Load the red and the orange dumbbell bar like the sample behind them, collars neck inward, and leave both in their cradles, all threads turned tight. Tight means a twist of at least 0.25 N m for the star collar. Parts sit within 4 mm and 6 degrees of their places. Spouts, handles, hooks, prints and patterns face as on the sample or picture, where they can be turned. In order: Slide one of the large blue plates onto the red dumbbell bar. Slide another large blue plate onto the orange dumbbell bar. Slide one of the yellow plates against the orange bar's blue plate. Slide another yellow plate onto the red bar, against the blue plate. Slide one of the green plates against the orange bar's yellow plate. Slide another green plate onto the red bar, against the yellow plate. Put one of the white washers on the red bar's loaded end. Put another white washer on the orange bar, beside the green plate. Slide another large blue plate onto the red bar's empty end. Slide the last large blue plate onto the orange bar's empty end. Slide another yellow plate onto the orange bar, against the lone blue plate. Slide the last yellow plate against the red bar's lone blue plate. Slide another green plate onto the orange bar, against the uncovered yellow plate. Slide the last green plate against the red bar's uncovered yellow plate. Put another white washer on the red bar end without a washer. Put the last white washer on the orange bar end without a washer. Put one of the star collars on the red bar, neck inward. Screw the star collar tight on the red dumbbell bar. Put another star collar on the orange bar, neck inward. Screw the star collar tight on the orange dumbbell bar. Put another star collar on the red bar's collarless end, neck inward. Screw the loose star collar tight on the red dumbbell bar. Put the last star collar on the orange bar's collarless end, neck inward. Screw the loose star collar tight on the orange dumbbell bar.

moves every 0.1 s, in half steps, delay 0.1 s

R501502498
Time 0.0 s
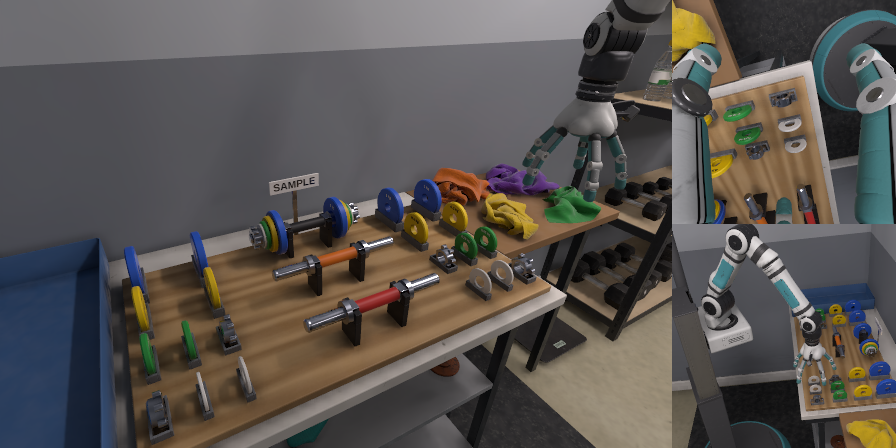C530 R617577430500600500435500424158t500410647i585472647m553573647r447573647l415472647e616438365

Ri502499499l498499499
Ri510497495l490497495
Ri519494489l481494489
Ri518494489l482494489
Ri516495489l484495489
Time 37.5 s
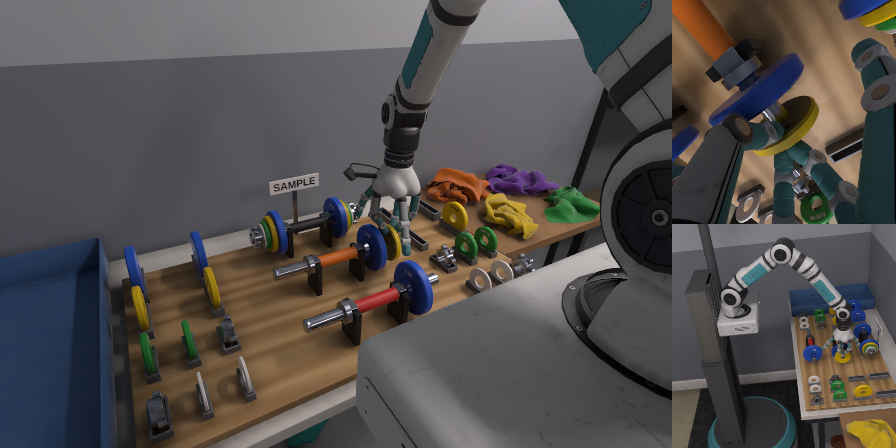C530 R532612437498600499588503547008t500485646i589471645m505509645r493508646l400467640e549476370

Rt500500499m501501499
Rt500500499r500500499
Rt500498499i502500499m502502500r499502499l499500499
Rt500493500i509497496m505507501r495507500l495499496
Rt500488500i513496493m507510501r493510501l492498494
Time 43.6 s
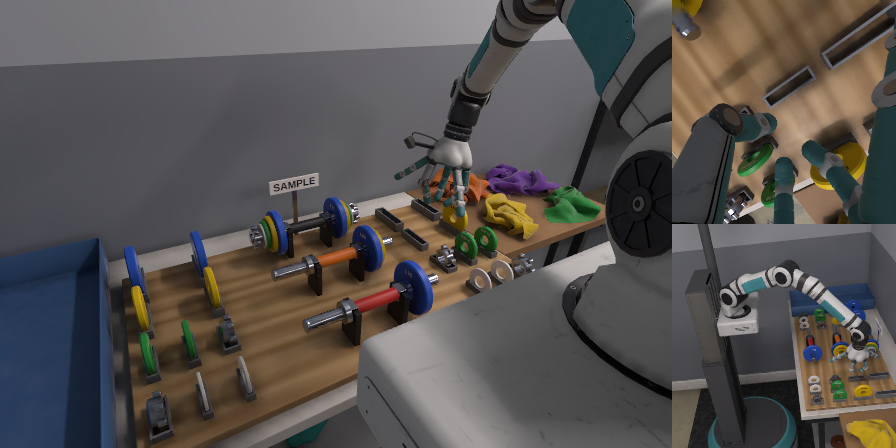C530 R565607464483598491587519546034t500476647i613463629m515521647r485521646l387463629e570493383

R573516556511500478500t500498501r500500501
R551522539509500486500m502502502
R528526519507500492500i504499496
R511518505i504499496
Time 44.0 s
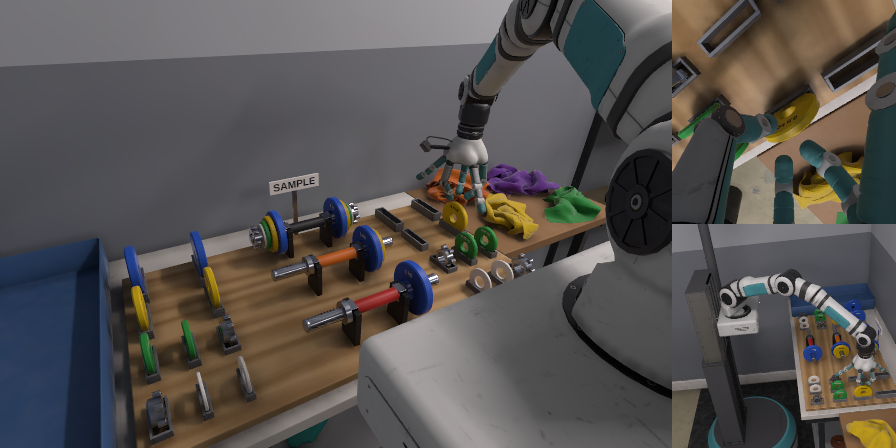C530 R581610476498600499588502547032t500476647i609464632m514519646r486520647l388464630e573503386

hold
Ri504499496
hold
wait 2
R497500497
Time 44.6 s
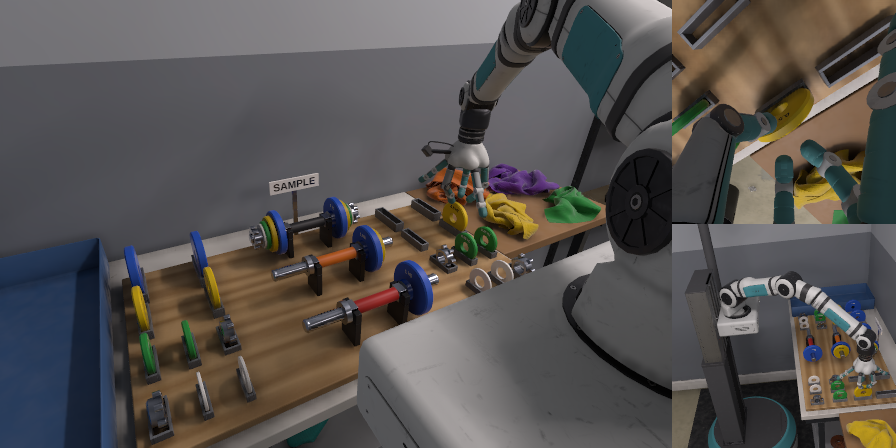C530 R582612477500600500588500547033t500476647i611464631m514519647r486520647l388464630e573504387

hold
hold
hold
R501512498t500504500i502499498m497497500r502496500
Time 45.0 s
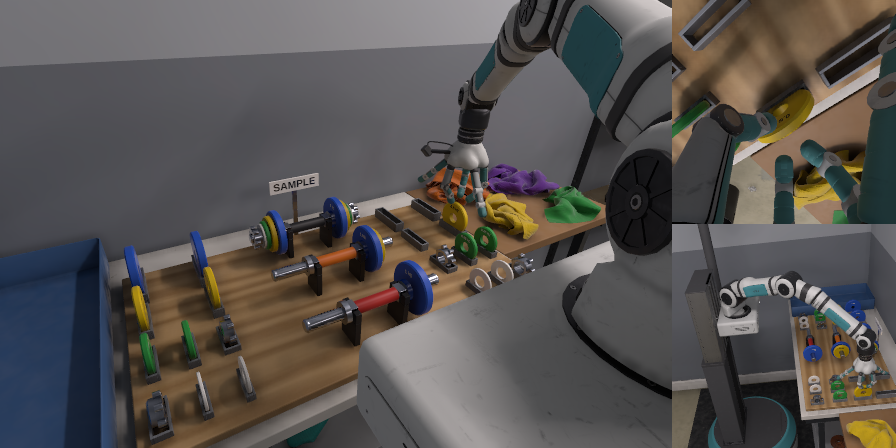C530 R582612477500600500588500547033t500476647i611464631m514519647r486520647l388464630e573504387

R501522498t500506500m497496500r503495500
R501524498m497496500r504495500
R501518498500500500500t500506500m497495500r504495500
R499512497t500506500m497495500r504495500
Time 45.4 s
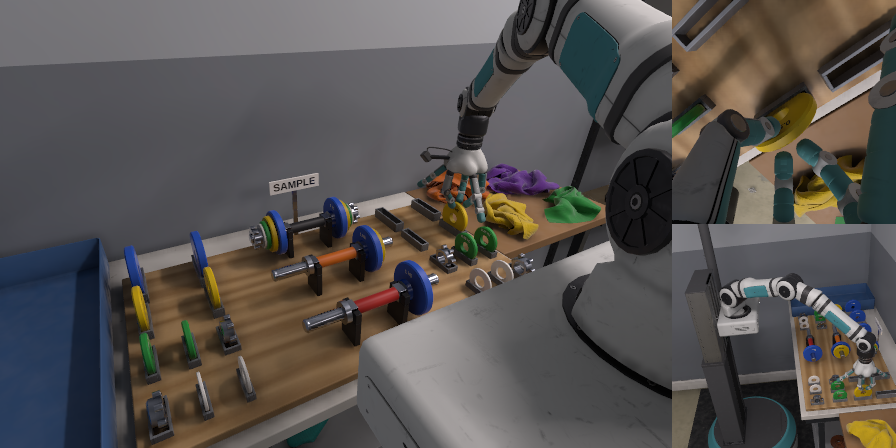C530 R582616477500600500588500547023t500481647i611464631m512516647r489516647l388464630e573506387

R499508497t500506499m496495499r504495499
Rt500504499m496495499r504495499
R501502496t500500499m496495499
Rt500513493i500500499m494492494r506491494l501500500
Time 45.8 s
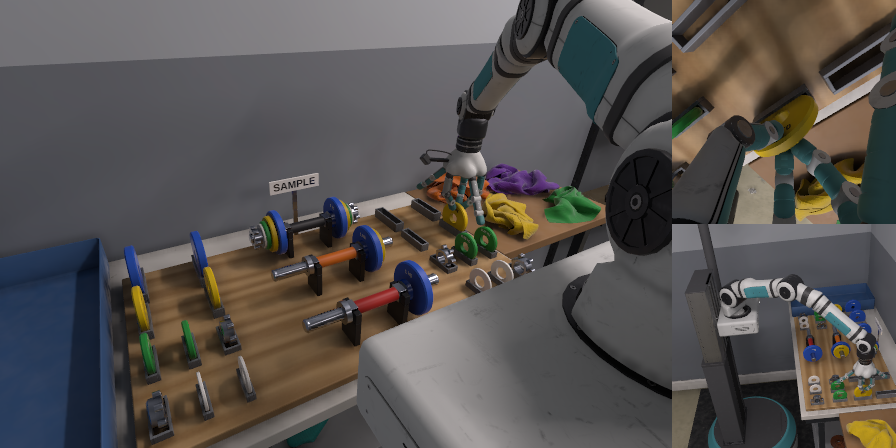C530 R582617477500600500588500547012t500485647i611464631m508512647r492511647l388464630e573508388

Rt500524484i497501502m489484487r511483487l503501502
Rt500533475i495502505m485478480r515477479l506502505
Rt500531476i494502505m486478481l505502504
Ri495502503l504501503
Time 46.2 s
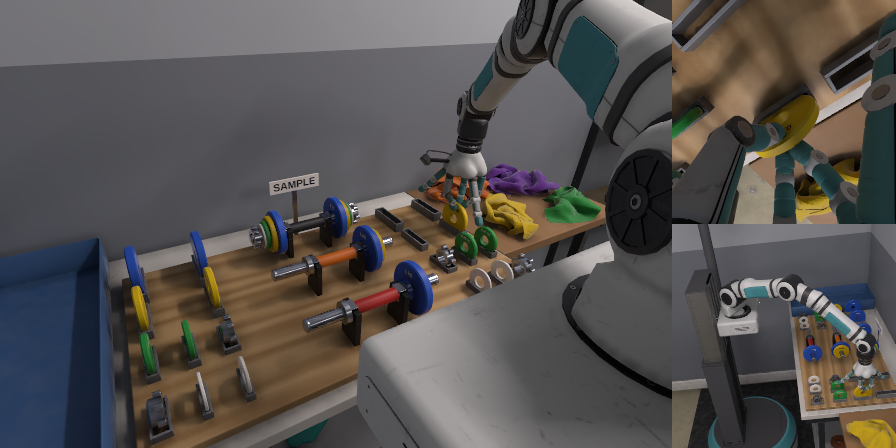C530 R582618477500600500588500547008t500487646i606466636m506510646r494510646l396466637e573508388

Ri496501503m487478482r514477481l502501502
Ri495502503r513477481l501500500
Ri493502504
Ri495501503m488478482l501500500
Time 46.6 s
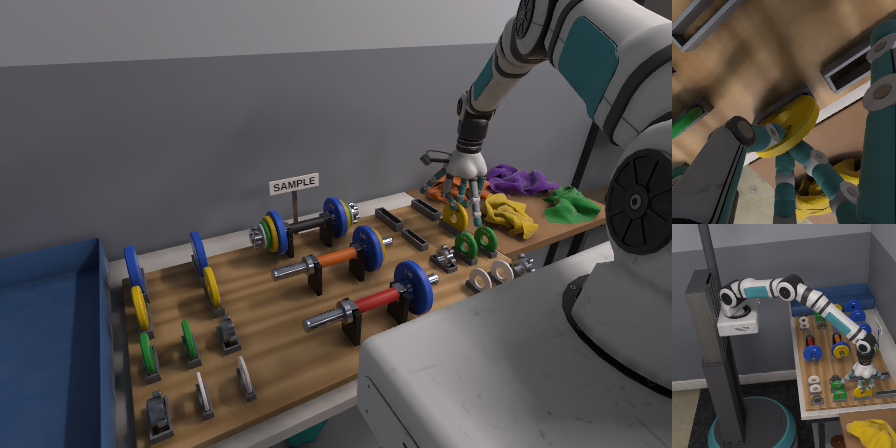C530 R582618477500600500588500547008t500488646i600468640m506510646r494510646l400468640e573508388

R499496497i495502503l505502503
R499484497i495502503l507502504
R499468497
R499452496
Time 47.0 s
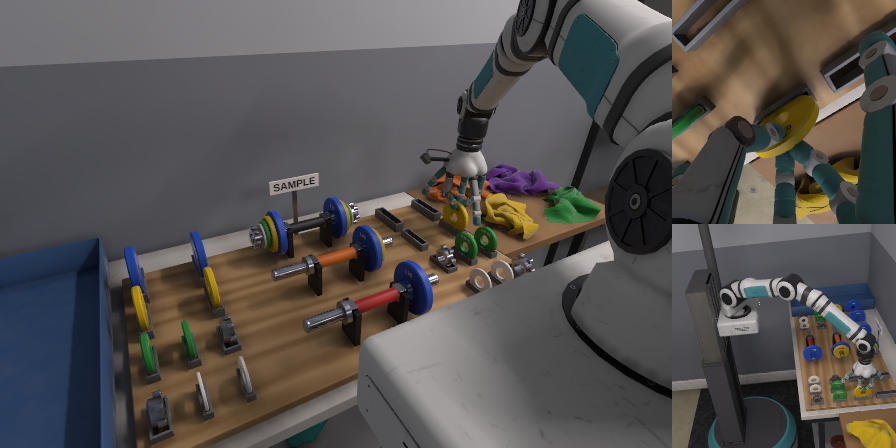C530 R582616477500600500588500547008t500487646i594470643m506510646r494510646l405469643e573507387

R496438486m488477482r512476481l503501502
R485434460
R475438433
R468452413
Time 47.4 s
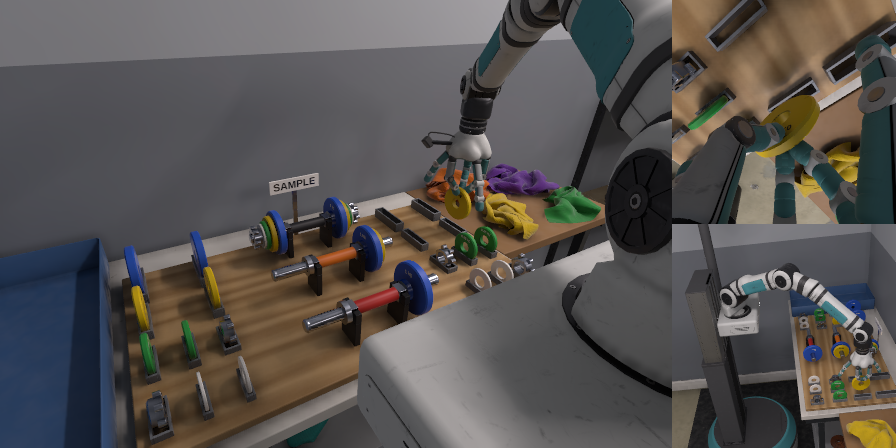C530 R580604471500600500588500547008t500487646i592470644m506510646r494510646l408470645e572495383

R465468403
R464482399i499500500m489477482r511476481l499500499
R466490399
R465494397
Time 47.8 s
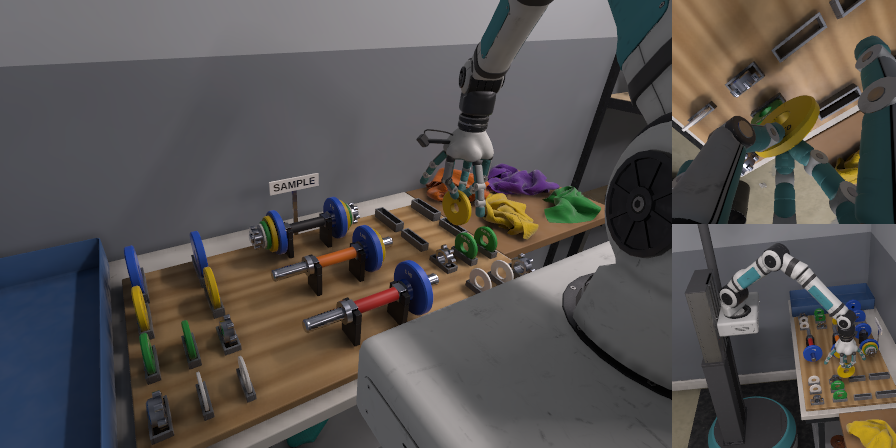C530 R572598450500600501588500547008t500487646i591471645m506510646r494510646l409470645e568475371

R465498397i498501501m490477482l501500500
R464502399l502501501
R464506399
R466512399
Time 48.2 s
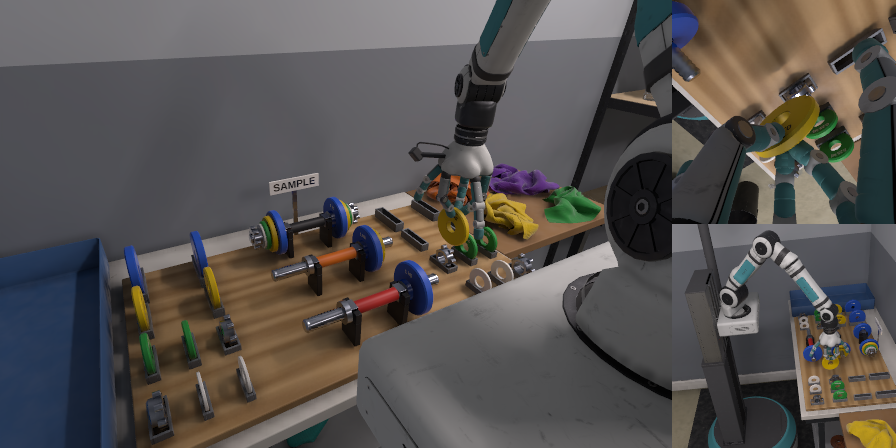C530 R564598428500600501588500547008t500487646i590471645m506510645r494510646l410471645e565463359

R467522404
R472538416
R477550432m490476482r510475481l501500500
R488548459
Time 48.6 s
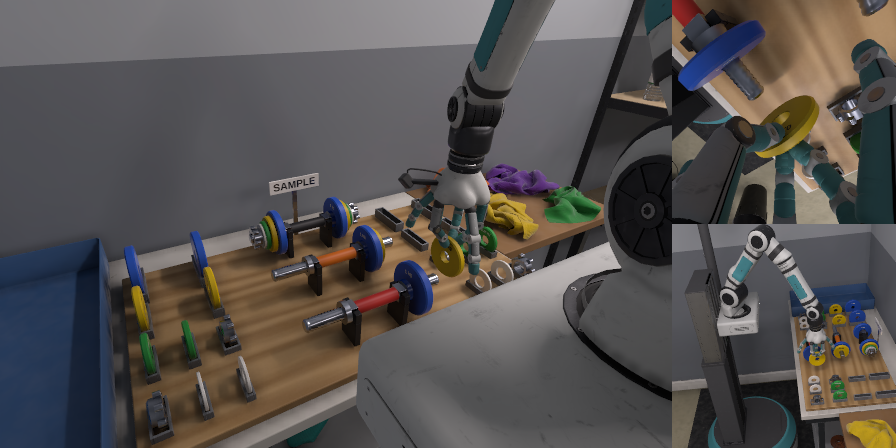C530 R557605408500600501588500547008t500487646i589471645m506510645r494510646l410471645e561458352

R497536484
R501518496
hold
Rm491476482
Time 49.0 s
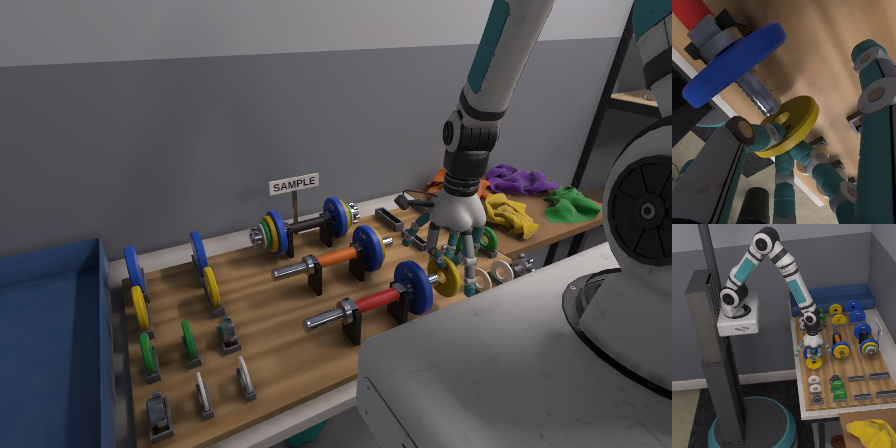C530 R556611405500600500588500547008t500487646i589471645m506510645r494510646l411471645e560461356

R501498498
hold
hold
R502500501
Rm492476483r509475481
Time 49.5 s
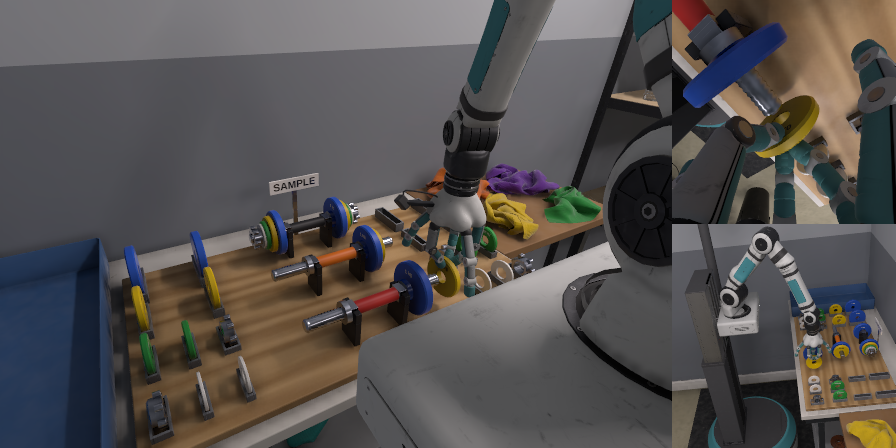C530 R556611405500600500588500547008t500487646i589471645m506510645r494510646l411471645e560461356

hold
R503498499
hold
hold
R495500494499500504500
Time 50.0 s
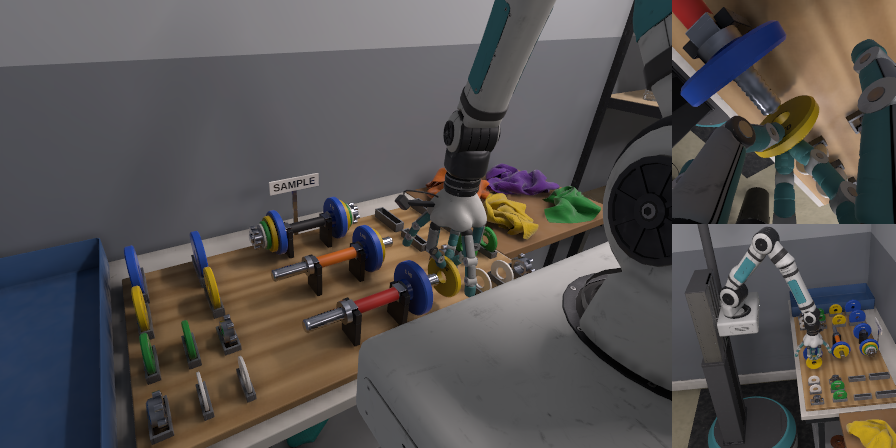C530 R556611405500600500588500547008t500487646i589471645m507510645r494510646l411471645e560461356

R492502493496500505500
R490500493497500503500m493476483r508475482
R492498493499500502500
R492498493
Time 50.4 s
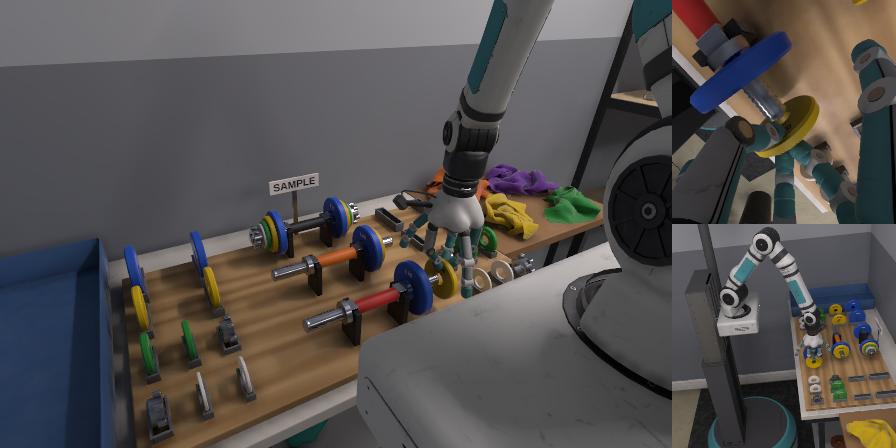C530 R554612404497600498588503547008t500487646i589471645m507509645r494510646l411471645e560461357

R492500493
R492498493
R492498493
R490500493
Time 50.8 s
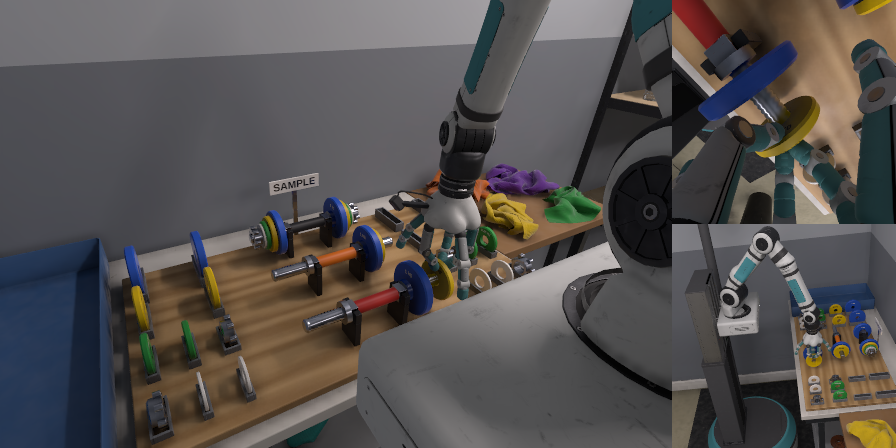C530 R552612403497600499588503547008t500487646i589471645m507509645r494509646l411471645e559461356

R492500493
R495498494m494476484r507474482
hold
hold
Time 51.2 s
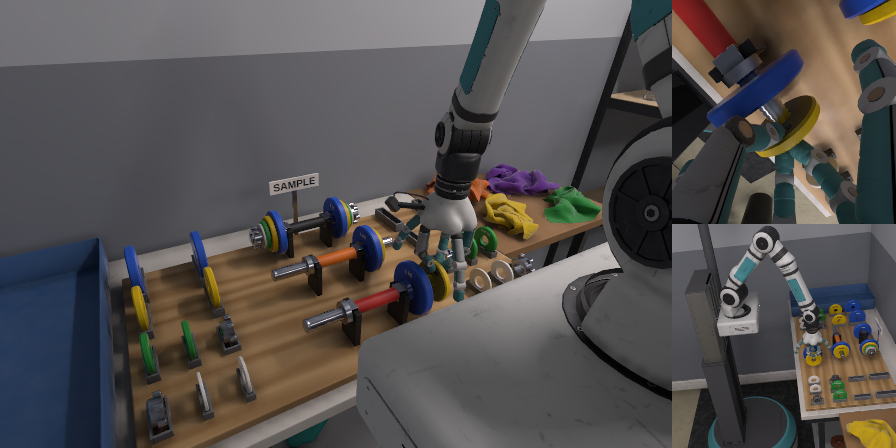C530 R550612402497600499588503547008t500487646i589471645m507509645r494509646l411471645e558461356

hold
R503502499t500517489m495489493r505488492
Rt500501500m499500500r500499500
Rt500499500m501500500r499500500
R502502501m501500500r499500500
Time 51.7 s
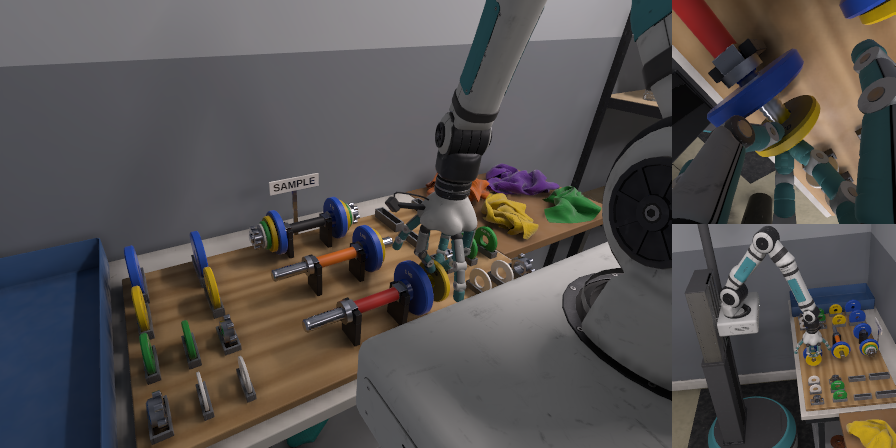C530 R550612402497600499588503547009t500486647i589471645m507510646r493510646l411471645e558461356

Rt500500499m501500499r500500499
R503502499t500500499m501501499r499501499
Rt500496499i502499499m503504499r497504499l498499499
Rt500491499i512496493m506508500r493509500l488496494
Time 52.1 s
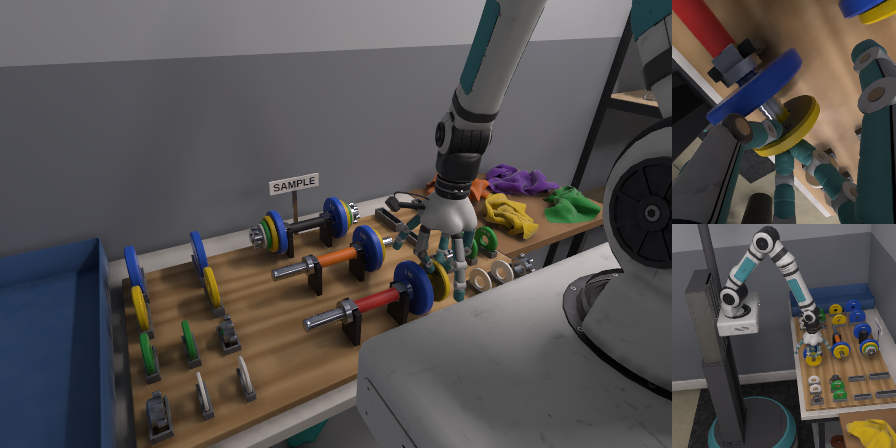C530 R550612402497600498588503547013t500484647i589471645m508511646r493511646l411471645e558461356

Rt500488499i513496492m508510501r492511500l484495491
Rt500488500i513496492m508511501r492511501l484495490
Rt500491501i512496491m507509501r494508501l489496491
Rt500491502i510496492r496505501l491497492
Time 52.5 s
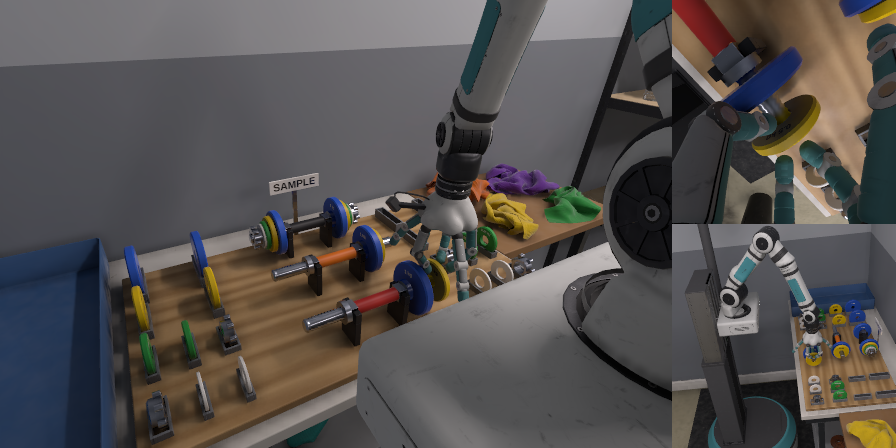C530 R551612402497600499588503547035t500474645i601468639m515520646r485521646l397467638e558461356

Ri509497493l493498494
Rt500494501
hold
hold
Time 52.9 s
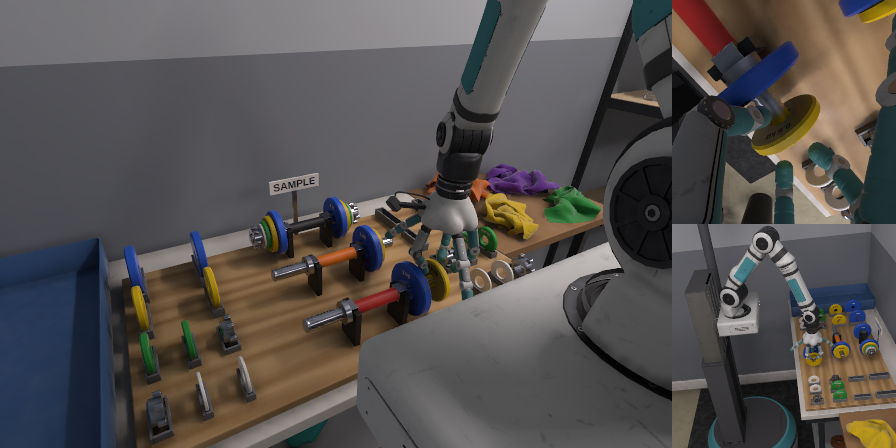C530 R551612402497600498588503547048t500467647i612464630m519526646r482526647l388464630e558461356

hold
R501502498
hold
Rt500498501
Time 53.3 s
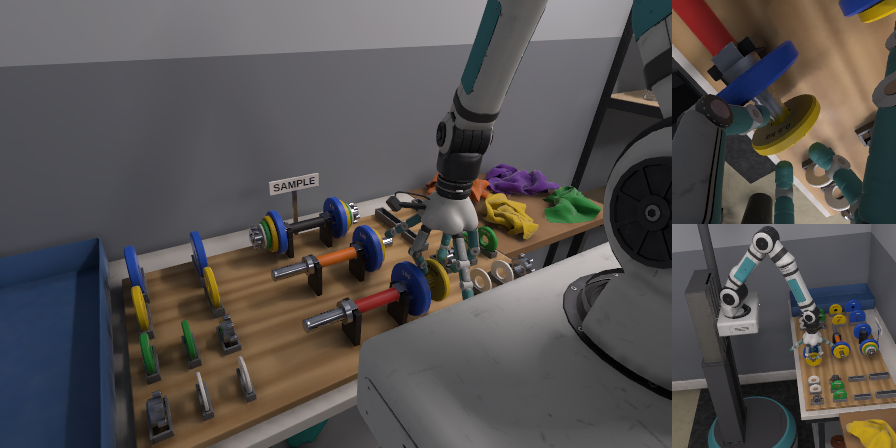C530 R551612402497600498588503547049t500466646i613464629m519526646r482526647l387463629e558461356

R503502499496500507500
R504502499490500520500t500499501
R506500502485500527500t500501500
R508498502484500531500t500502499
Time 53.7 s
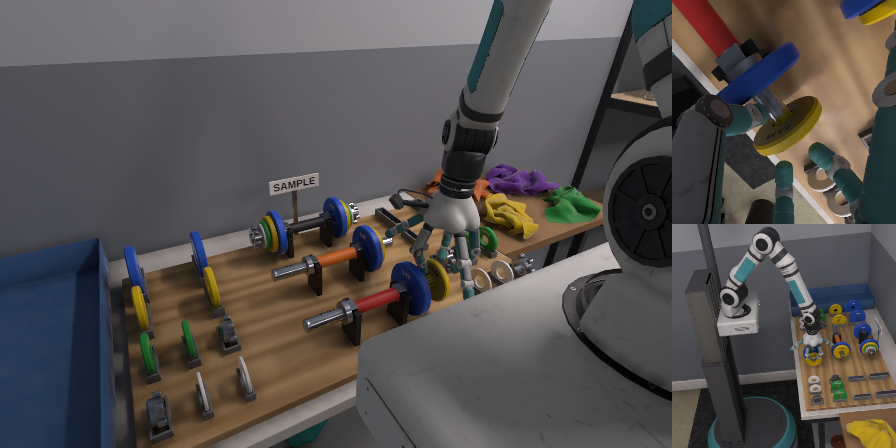C530 R551612402490599495588511547050t500465647i613464629m519526646r482526647l387463629e560462357

R506498502484500531500t500502499
R506498502484500531500
R506498502484500531500t500501500
R506498502484500531500
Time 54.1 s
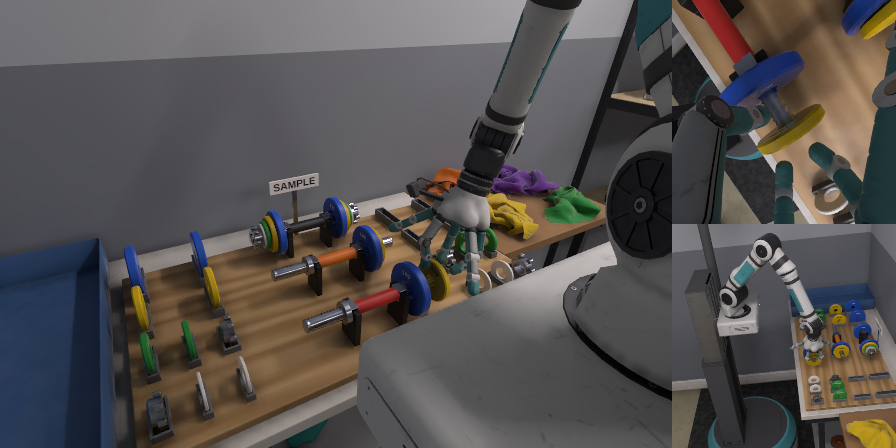C530 R551611402468593483582536544049t500467646i613464629m519526646r482526647l387464629e568466362

R504498501482500530500
R504498499482500532500
R499498497488500526500
R488500492
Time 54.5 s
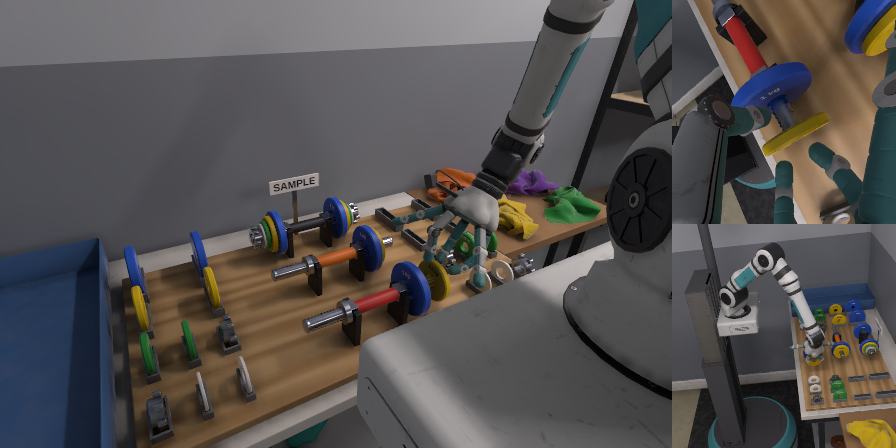C530 R551609402447580471571560537048t500468646i613464629m519526646r482526647l387464629e576474369

R476500484
R469502480
R467502479m500499500
R466502481
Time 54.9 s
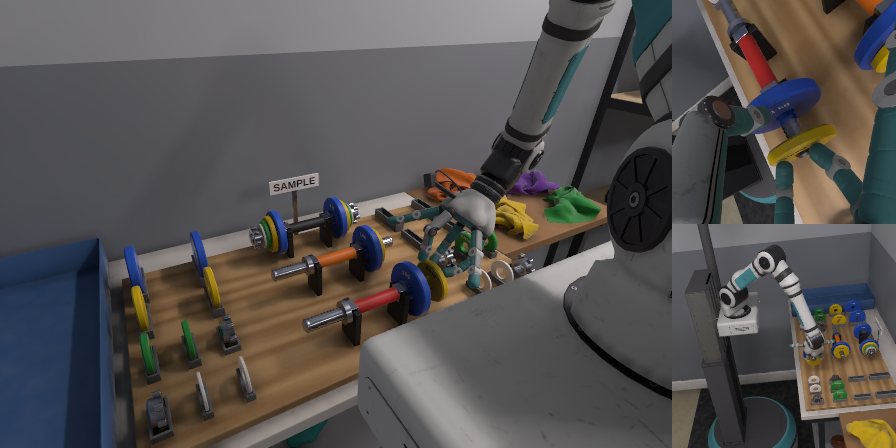C530 R547609400443577470568564536049t500468646i613464629m519527646r481527647l387464629e575474369

R472502483
R478502485
R486502490
R494502494m500498500
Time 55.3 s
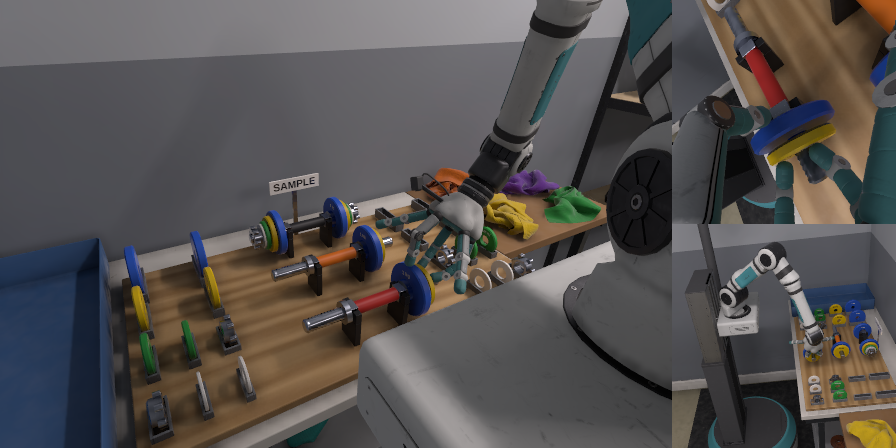C530 R541609397443577470568564536049t500468646i613464629m519527647r481527647l387464629e571473368

Rr499498499
hold
Rm499497500
R502496501t500503500m500499500r499499500
R505488504500500500500t500505500r499500500
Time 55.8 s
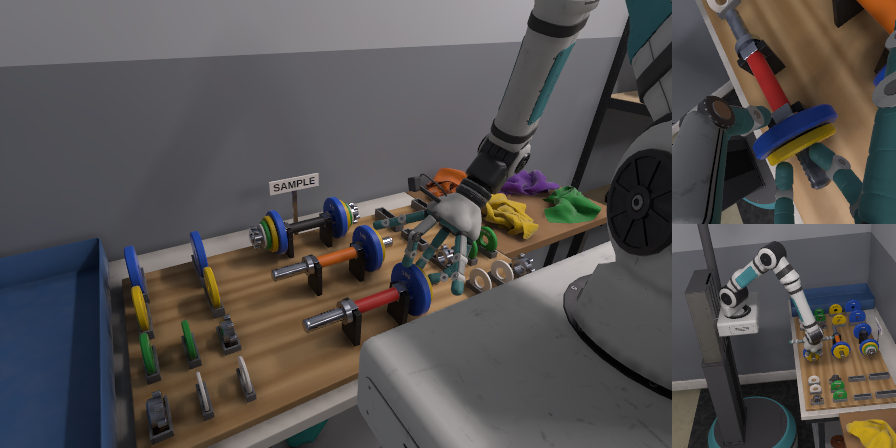C530 R540609396443577470568564536050t500468646i613464629m519527647r481527646l387464629e571472368

R519486520502500494500
R538490545506500487500t500505500
R553496565510500482500t500505500
R559500573513500477500t500503498m497496498r502498499
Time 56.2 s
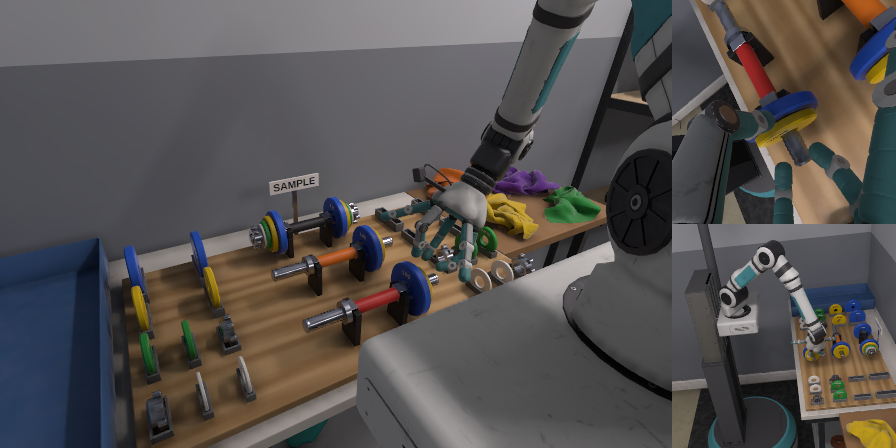C530 R546606404449581473572558538045t500474647i613464629m519526647r480527646l387464629e572471367

R561500573515500471500t500512494i498501502m491488495r508489496l504501503
R559498573516500469500t500501500i500500499m498497500r502498500l500499500
R558500570518500470500t500499502i500500499m499498501r502498501l499500499
R556502570518500468500m500500502r500500502
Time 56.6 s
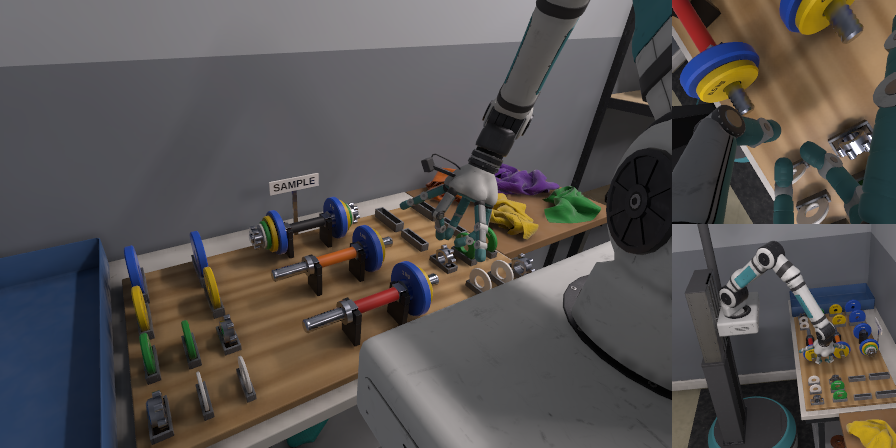C530 R560606420467593482582538543031t500481644i611464631m514520645r484521645l388463630e573472367

R558506570518500468500m499498501r502498501
R557512572518500470500r503497500
R556522570515500473500t500506497i500500501m497496498r503496498l499499499
R550534562513500477500t500516492i498500502m492489494r508489494l501500501
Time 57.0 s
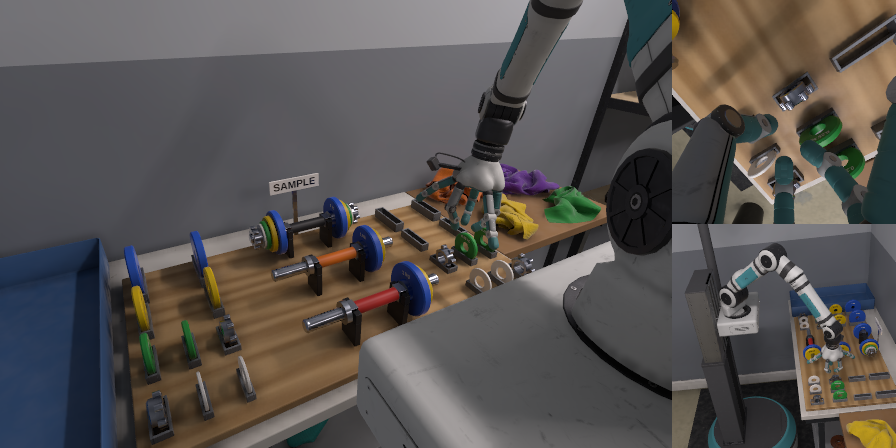C530 R573608437488599494588513546032t500477646i612464629m514519646r486520646l390465632e572474370

R537538543510500482500t500499500i500500501m500501500r499500500l497499497
R517536520505500489500t500501500i497501503m498498499r502497499l499500499
R505528506504500495500t500490505i501500499m504505503r497504503l497499497
hold
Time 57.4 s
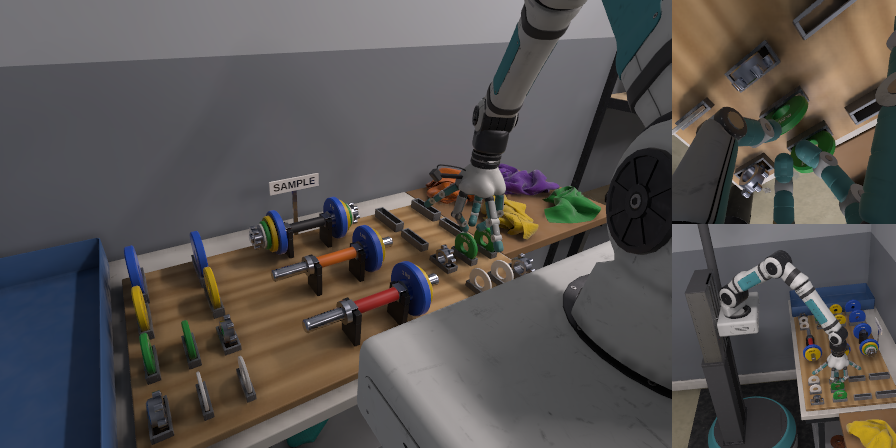C530 R580616445499600499588501547022t500482644i612464630m511516644r488516644l390464632e573481375

hold
Rm501502501
hold
hold
R499512497t500502500m500499500
